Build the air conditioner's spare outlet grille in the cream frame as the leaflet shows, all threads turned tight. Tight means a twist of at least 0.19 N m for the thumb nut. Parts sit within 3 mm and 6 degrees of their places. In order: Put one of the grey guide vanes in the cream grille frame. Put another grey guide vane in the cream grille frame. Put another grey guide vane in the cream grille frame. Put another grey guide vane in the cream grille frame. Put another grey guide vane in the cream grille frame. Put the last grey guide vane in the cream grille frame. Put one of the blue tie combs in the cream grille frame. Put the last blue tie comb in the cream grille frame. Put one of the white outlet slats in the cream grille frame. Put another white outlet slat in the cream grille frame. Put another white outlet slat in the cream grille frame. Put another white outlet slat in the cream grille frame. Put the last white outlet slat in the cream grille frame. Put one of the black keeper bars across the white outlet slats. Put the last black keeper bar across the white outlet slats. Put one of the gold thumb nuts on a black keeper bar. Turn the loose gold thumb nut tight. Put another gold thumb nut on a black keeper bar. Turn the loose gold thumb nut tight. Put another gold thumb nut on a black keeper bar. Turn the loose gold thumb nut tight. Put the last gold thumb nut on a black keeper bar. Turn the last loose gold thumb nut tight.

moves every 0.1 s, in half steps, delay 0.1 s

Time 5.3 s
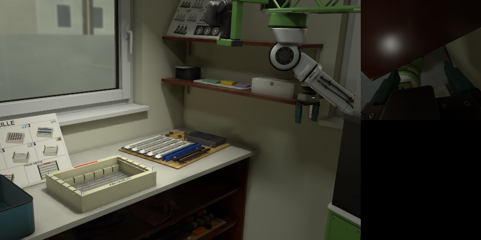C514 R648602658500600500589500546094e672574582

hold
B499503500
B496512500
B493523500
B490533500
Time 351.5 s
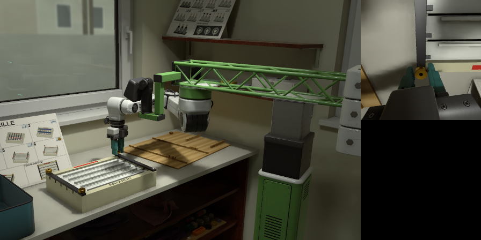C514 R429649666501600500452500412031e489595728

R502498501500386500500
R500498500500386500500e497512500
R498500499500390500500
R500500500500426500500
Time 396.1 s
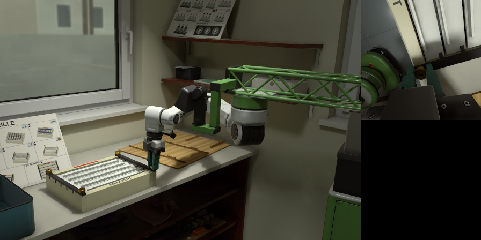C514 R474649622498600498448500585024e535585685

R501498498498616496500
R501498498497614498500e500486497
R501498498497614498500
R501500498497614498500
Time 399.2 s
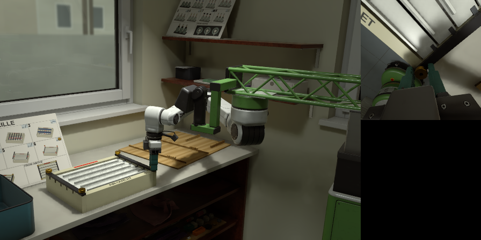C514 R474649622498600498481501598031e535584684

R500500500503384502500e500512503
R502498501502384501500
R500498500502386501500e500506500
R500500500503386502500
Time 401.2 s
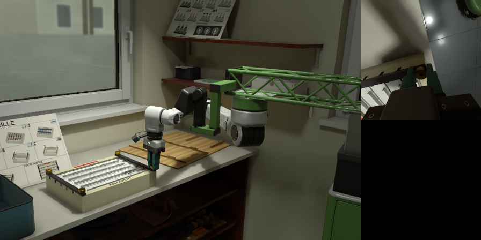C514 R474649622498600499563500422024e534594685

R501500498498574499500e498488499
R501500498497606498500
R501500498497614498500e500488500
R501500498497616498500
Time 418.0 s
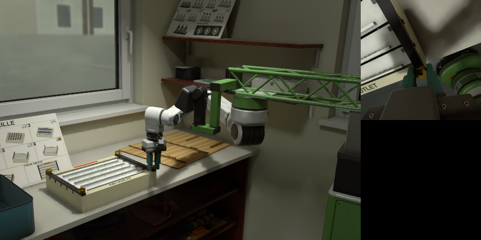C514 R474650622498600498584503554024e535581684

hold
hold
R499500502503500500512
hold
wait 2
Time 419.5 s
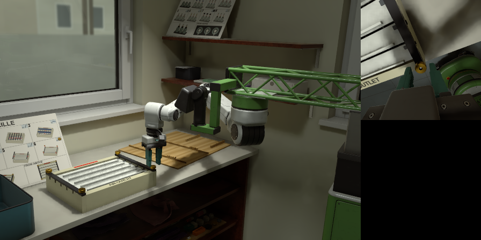C514 R474643622499600500584501554036e535576683

R501420498501498498540e507454488
R500436500501500498540e507464491
R500458500500500500532e505474491
R500478500e504486495
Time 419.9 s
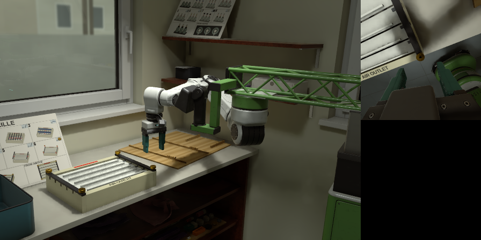C514 R474627622500600501584499554071e536567680

Re501496498
hold
hold
hold
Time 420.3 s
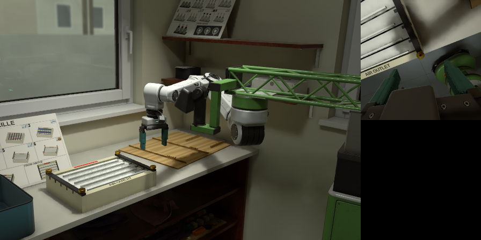C514 R474625622500600501584500554094e537565680

hold
hold
hold
hold
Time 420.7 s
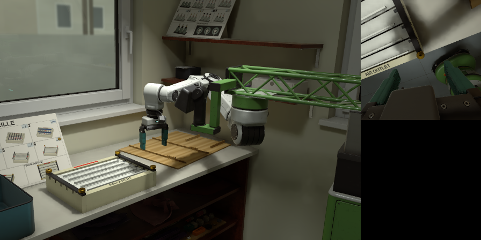C514 R474625622500600501584500554094e537565680

hold
hold
hold
hold
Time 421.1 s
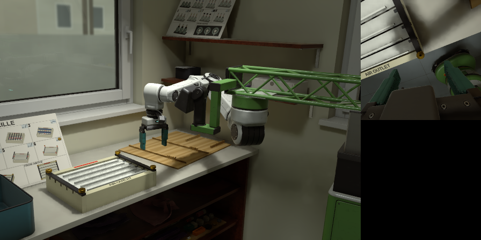C514 R474625622500600501584500554094e537565680

done
